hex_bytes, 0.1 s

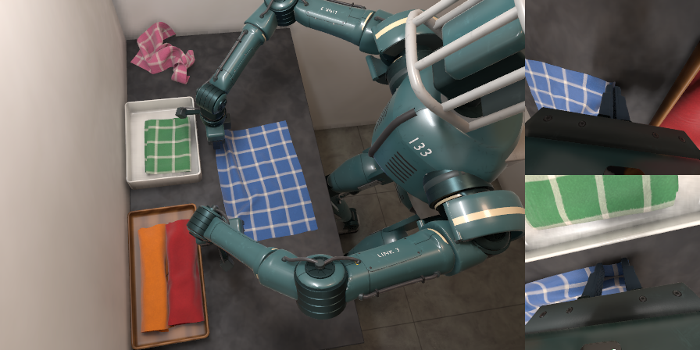R -75 1049 591, 1 100 1, -16 0 99, 31. L -19 1037 289, 26 96 11, -96 27 -10, 2. Camera 1063, 5 91 42, 100 -6 0

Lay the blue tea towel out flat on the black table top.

817806800800800800B7580380C7FC7ED80A7FEFFF
